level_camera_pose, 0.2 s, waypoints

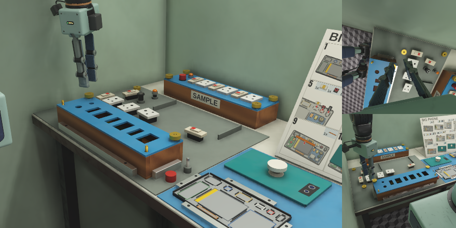R -215 292 953, 4 100 7, 30 -8 95, 33. Base. Camera 1200, 1 38 92, 100 -2 0
R446573488504600507530492595033 B500500500

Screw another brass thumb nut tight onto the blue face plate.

R446573490504600508483493598033
